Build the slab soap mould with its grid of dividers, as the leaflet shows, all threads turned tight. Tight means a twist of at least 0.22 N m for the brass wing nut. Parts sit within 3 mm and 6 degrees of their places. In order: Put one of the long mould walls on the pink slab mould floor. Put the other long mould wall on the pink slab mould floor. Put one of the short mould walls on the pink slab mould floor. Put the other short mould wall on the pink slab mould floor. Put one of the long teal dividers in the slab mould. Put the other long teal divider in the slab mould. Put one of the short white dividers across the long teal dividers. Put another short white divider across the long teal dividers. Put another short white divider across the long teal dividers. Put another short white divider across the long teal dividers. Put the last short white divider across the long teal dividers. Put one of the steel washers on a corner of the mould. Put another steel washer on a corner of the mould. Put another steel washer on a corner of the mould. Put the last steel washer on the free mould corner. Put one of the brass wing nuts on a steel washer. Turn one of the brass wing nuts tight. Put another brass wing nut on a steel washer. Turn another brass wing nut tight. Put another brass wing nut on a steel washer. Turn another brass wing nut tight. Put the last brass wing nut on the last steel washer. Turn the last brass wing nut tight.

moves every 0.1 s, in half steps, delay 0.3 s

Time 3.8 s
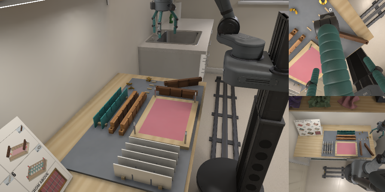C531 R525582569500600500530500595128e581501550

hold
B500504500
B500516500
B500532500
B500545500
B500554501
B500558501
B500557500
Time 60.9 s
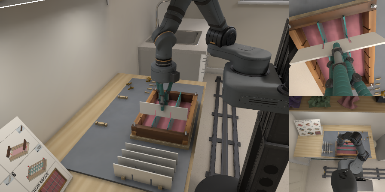C531 R519628448500600500403500478008e550509469

R500532500
R500530500
R500522500
R502512499
hold
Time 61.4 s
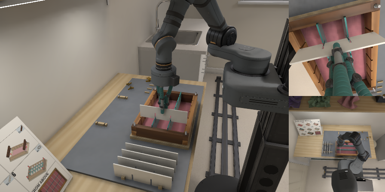C531 R519634448500600500403500478008e547512468

hold
hold
R498522501
R498544501
R498546501
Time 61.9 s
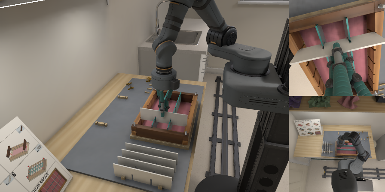C531 R519637448500600500403499478008e546513467

R500534500
R502522499
R500514500501500502519
R500508500
hold
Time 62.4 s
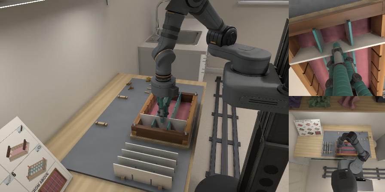C531 R519646448500600500403500478008e541520464

hold
hold
hold
R500496500
R500478500
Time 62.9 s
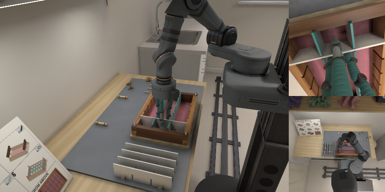C531 R519648448499600500403499478027e541520463

R500458500
R500444500
R499442496
R489458468
R477478436
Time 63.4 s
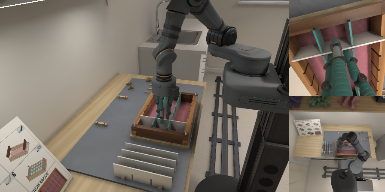C531 R519641448499600500403499478027e545515466

R468498411
R467510399
R468516401e470540432
R467514405500500500500
R472512416
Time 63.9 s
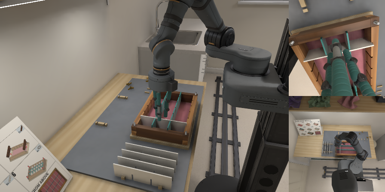C531 R514634434499600500403499478027e542515456

R476512430
R481508447
R487504462
R493502481498500501500
hold
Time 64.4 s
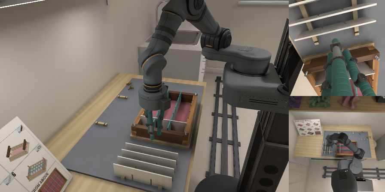C531 R506638411500600501403500478027e536524441

hold
hold
hold
R500522500
R498544499
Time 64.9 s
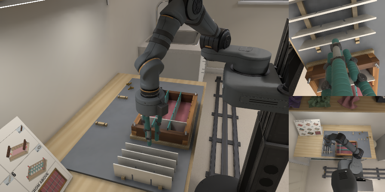C531 R505638408500600500403500478027e535525440

R498550499
R498542499
R500536500
R501528502500500500472
R500516500
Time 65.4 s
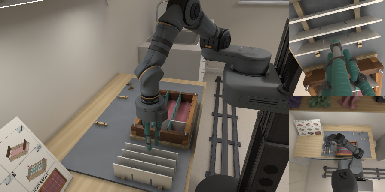C531 R505647407500600500403500478027e533531437

R500506500
hold
hold
hold
hold
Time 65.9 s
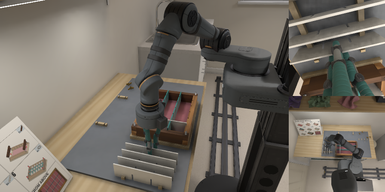C531 R505652407500600500403500478010e532533436

hold
R500494500
R500466500
R500436500
R502414501
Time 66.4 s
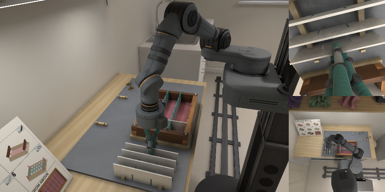C531 R505652407500600500403500478008e532533436

R504406505
R510416526
R517436553
R528464584
R537488606
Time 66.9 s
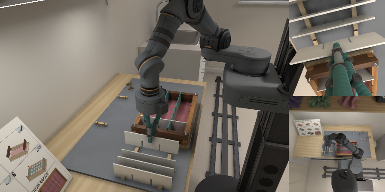C531 R505632408500600500403499477008e538519443

R538500612
R538500612
R538500612e536482575
R539500607
R536500598
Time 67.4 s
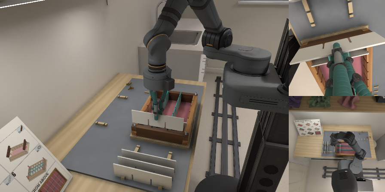C531 R513626433499600500403499478008e547509463

R527502580
R517512551
R508518529
R503514512
hold
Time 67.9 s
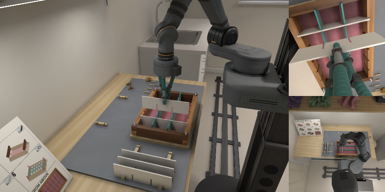C531 R522626459500600500403500478008e555506477

hold
hold
R500506500498500501500
R500516500
R500528500
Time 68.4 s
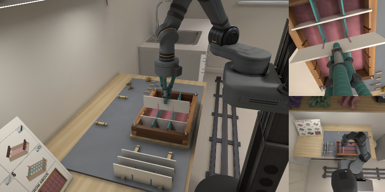C531 R523628461500600500403500478008e554507478

R500534500
R500530500
R500522500
hold
R500502500
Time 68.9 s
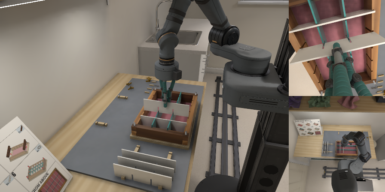C531 R523635461500600500403500478008e550510476

hold
hold
R500522500
R500544500
R500546500
R500536500
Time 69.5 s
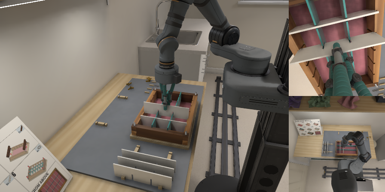C531 R523637461500600499403500478008e548512475

R500522500
R500514500501500502519
hold
R500502500
hold
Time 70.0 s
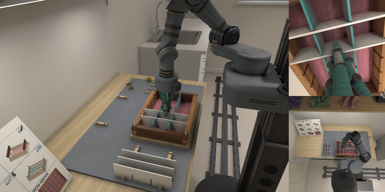C531 R523647461500600500403500478008e543518472

hold
hold
R500496500
R500478500
R500458500
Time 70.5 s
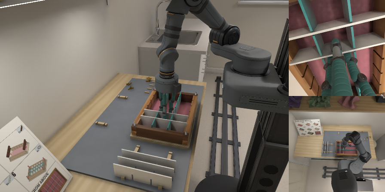C531 R523648461499600500403499478027e543519472

R502444499
R501442496
R489456468
R478476438
R471494413
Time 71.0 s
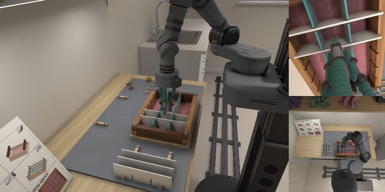C531 R523638461499600500403499478027e549511475

R467506399
R467510397
R467510399e473534435
R467510399
R467510399
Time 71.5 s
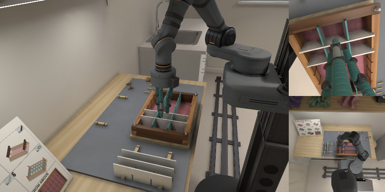C531 R516634441500600500403500478027e544513461

R465510400
R466510404
R472508416
R476506430
R483504447
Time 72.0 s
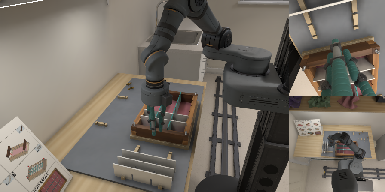C531 R508637414500600500403500478027e537523442

R488504464
R493502481
hold
hold
hold
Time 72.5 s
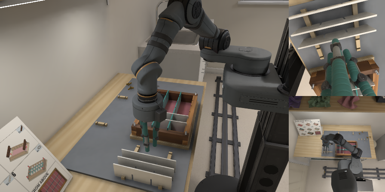C531 R503638399500600500403500478027e533527433

R498522501
R498542499
R498548499
R498544499
R500536500
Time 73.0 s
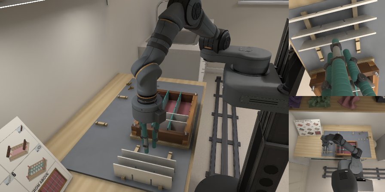C531 R502641398500600500403500478027e532530432

R500528500500500500472
R500516500
R500506500
hold
hold
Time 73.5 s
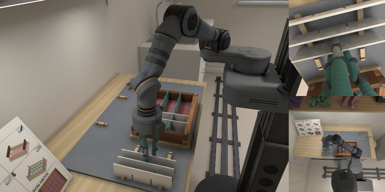C531 R502651398500600500403500478023e530536430

hold
hold
hold
R500494500
R500468500
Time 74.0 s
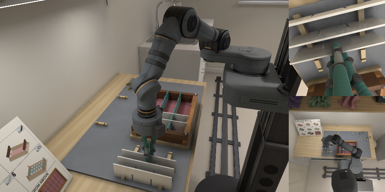C531 R502652398500600500403500478009e530536430

R500438500
R500414500
R502408506
R509416524
R516434549
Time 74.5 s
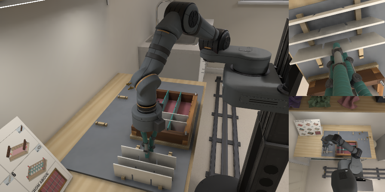C531 R502642398499600500403499478008e533528433

R527462580
R533486603
R538500610
R538502610e532476576
R538500610e532482574
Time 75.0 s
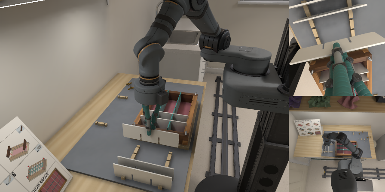C531 R506625411499600500403499478008e541515447

R538500610
R536500610
R535500609
R537500608
R537500606
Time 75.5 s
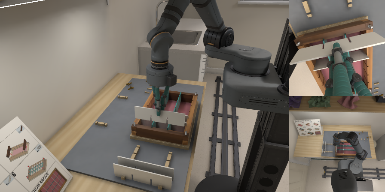C531 R516626441499600500403499478008e550508468

R533500595
R526500578
R517510551
R508518527
R503514510
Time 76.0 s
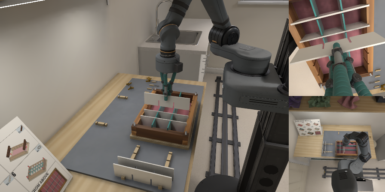C531 R525626469499600499403499478008e558504484

hold
hold
R500500500
R500502500
R500508500
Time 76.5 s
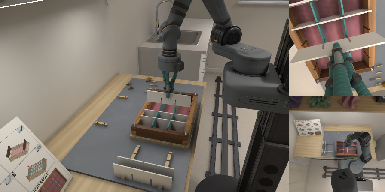C531 R527628474500600500403500478008e558505485

R500514500498500501500
R500524500
R500532500
R500530500
R500522500
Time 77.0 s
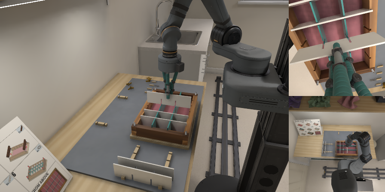C531 R527631474499600500403499478008e555507485

R502512499
hold
hold
hold
R498522501
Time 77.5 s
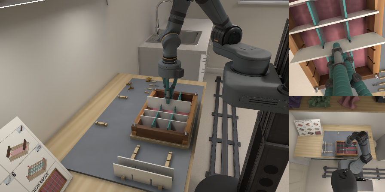C531 R527637474499600499403499478008e552510484

R498544501
R498546501
R500534500
R502522499
R502514499500500500519
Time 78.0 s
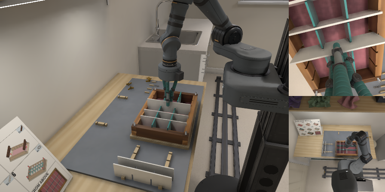C531 R527643474500600500403500478008e547514482

hold
R498502501
hold
R500500500
hold
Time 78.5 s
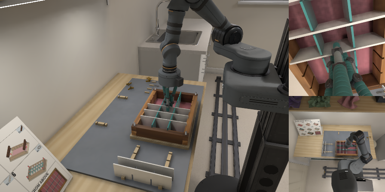C531 R527647474500600500403500478015e544517481

R500496500
R500478500
R500458500
R502444499
R500442494
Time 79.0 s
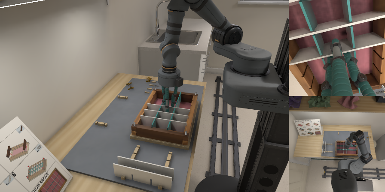C531 R527647474500600500403500478027e546516481

R488456464e526476490
R475474428e502494462
R467492399e481510441
R461504386
R463510386
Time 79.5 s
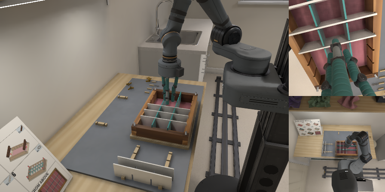C531 R525633469499600499403499478027e552508480

R464510388
R461508386
R461508386
R461508386
R463508386
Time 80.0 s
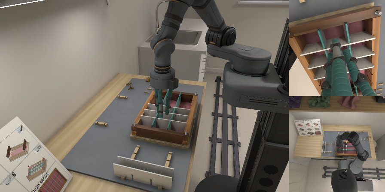C531 R516635439500600500403500478027e543515459

R464508388
R464508390
R467508399
R471506415501500502500
R477504436
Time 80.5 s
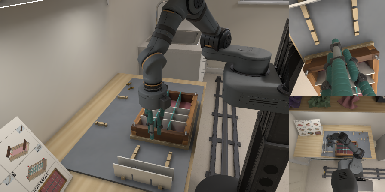C531 R506637408501600500403501478027e535524438

R484504457
R492502479
hold
R500500500498500501500
R500500500
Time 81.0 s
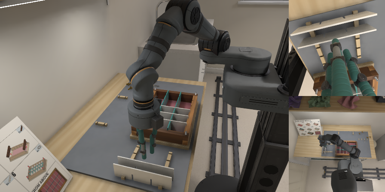C531 R500638389500600501403500478027e531530426

hold
R498504501
R498522501
R496540501
R496546499
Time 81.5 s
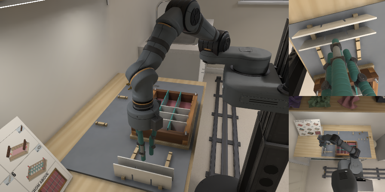C531 R500638389500600500403500478027e531531426

R498544499
R500536500
R502528499
R500516500
hold
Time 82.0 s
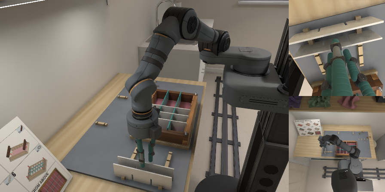C531 R499649389500600500403500478027e529538424

R500500500
R500500500500500500472
R500500500
hold
hold
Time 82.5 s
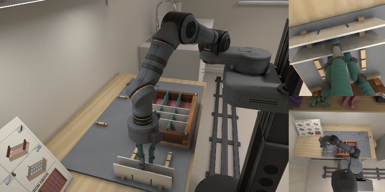C531 R499652389500600500403500478027e528539423

hold
hold
hold
hold
R500494500
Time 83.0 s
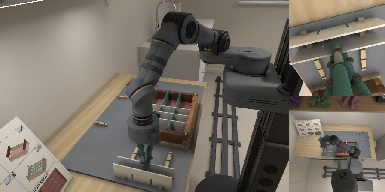C531 R499652389500600500403500478009e528539423

R500468500
R500438500
R502416501
R504408505
R507418523
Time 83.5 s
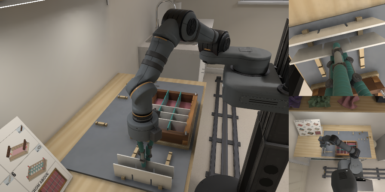C531 R499645389500600500403500478008e530534425

R515432546e524454549
R526460576
R532486599
R535500609
R535500609
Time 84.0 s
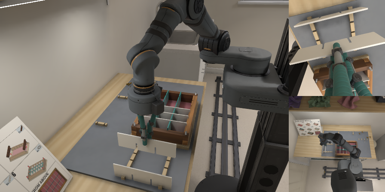C531 R502626399499600500403499478008e536520436

R537500608
R537500608
R537500608
R535500609
R535500607
